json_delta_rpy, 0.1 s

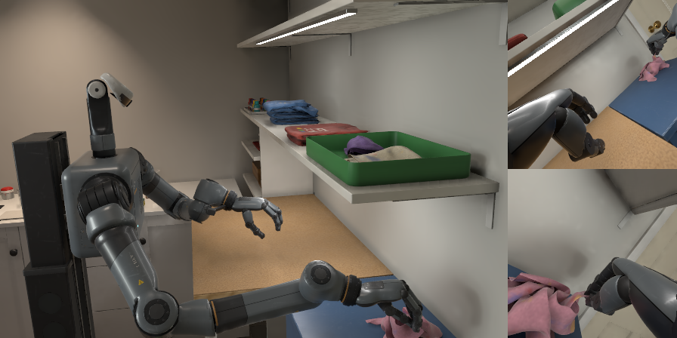R 733 -459 914, 57 -18 -80, 76 -25 60, 0, tips 15 42 123, 24 50 125, 6 47 124, -13 48 121. L 506 18 969, 48 -12 -87, -84 23 -49, 40, tips 17 -19 123, 26 -75 125, 6 -75 124, -15 -75 121. Base. Camera 289 -1305 1463, 13 97 -22, 99 -14 -4

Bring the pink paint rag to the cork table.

{"right": {"position": {"x": -2.7, "y": 3.5, "z": 7.7}}}
